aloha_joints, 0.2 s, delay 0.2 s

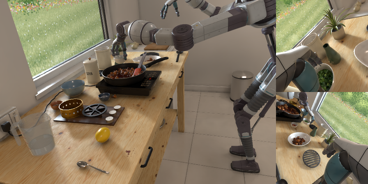R joints 73 57 -21 106 80 -92 -2, 682 -366 1214, 0 -1 -100, 82 58 -1, 119, tips 21 -14 152, 30 130 154, 6 130 155. L joints 93 30 -63 60 72 -61 -7, 969 191 1013, 0 0 -100, -86 52 0, 89, tips 21 -3 153, 30 -112 155, 5 -113 154. Torso joints 497. Base. Camera 302 1655 1461, 32 -84 -43, -95 -31 -10
[1.630, 0.529, -1.107, 1.053, 1.262, -1.056, -0.118, 0.75, 0.021, -0.003, 0.153, 0.030, -0.112, 0.155, 0.005, -0.113, 0.154, 1.278, 1.003, -0.370, 1.853, 1.389, -1.604, -0.035, 1.00, 0.021, -0.014, 0.152, 0.030, 0.130, 0.154, 0.006, 0.130, 0.155, 0.497, 0.000, 0.000, 0.000]

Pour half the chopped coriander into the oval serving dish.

[1.682, 0.523, -1.112, 1.173, 1.299, -1.146, -0.104, 0.62, 0.022, -0.019, 0.154, 0.029, -0.101, 0.155, 0.006, -0.107, 0.154, 1.276, 1.002, -0.371, 1.852, 1.388, -1.603, -0.036, 1.00, 0.021, -0.014, 0.152, 0.030, 0.130, 0.154, 0.006, 0.130, 0.155, 0.497, 0.000, 0.000, 0.000]
